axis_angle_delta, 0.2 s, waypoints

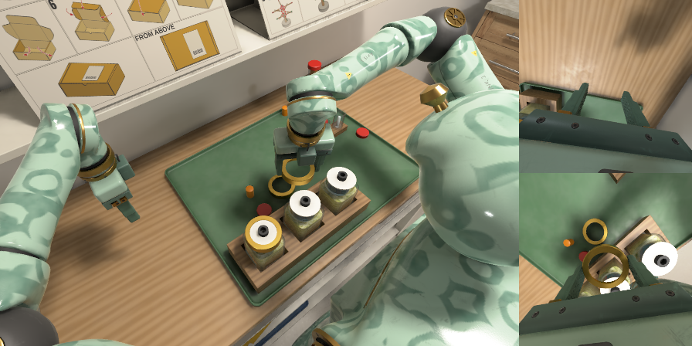R 412 -29 170, 11 -6 -99, -51 -86 -1, 76. L 551 319 180, 0 1 -100, 100 -1 0, 60. Base. Camera 135 260 662, 51 -34 -79, -59 -80 -4

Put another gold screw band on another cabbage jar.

right position: -6.2 3.2 0.2; rotation: 0.35 0.73 -0.58 0.6; gripper: 6.6
left position: 0.0 0.0 0.0; rotation: 0.78 -0.62 0.10 0.3
base: 0.0 0.0 0.1
